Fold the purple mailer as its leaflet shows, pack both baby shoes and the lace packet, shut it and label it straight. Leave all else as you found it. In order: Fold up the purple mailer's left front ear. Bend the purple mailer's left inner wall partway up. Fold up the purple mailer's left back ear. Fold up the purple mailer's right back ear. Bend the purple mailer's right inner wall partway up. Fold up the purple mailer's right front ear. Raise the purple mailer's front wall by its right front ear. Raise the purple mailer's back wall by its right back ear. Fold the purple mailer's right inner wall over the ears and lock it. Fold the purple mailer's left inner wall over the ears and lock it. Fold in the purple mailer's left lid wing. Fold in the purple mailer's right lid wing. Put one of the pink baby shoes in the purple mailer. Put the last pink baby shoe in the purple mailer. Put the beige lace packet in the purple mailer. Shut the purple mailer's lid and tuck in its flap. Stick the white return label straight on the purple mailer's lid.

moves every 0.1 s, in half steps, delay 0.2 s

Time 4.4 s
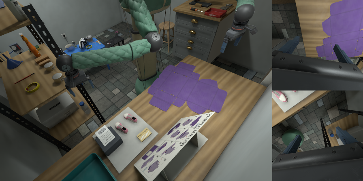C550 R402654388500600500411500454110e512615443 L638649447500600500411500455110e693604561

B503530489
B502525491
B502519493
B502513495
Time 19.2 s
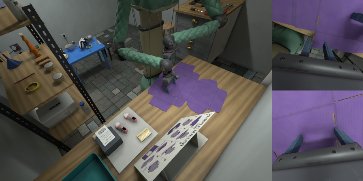C550 R544716429521597484441500419099e439668522 L545702478506598483441490420036e654648542

L475532466
L481538473
L489538484
L492532491
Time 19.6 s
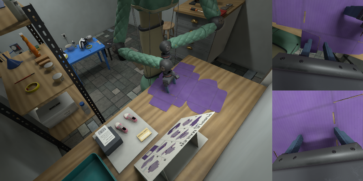C550 R544716429521596484441500419099e439668522 L539709470506598483441490420036e646650539

L498520498
L500500502
L506458509e517488491
L514418518e530478488
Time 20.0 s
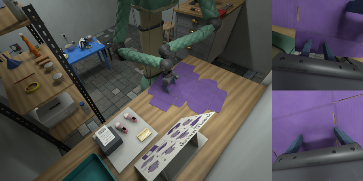C550 R544716429521596484441500419099e439668522 L538714469506598483441489420036e644651539

L527404535e545478501
L543416551e554482518
L568450558e573484539
L586486555e582484553
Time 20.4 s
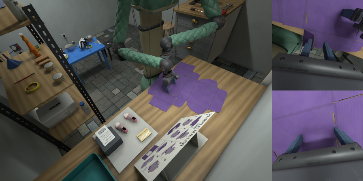C550 R544716429521596484441500419099e439668522 L543697475505598483441489420036e653647540

L599508548e588482564
L601518537e584478565
L601526529e580476566
L603532527e576474567
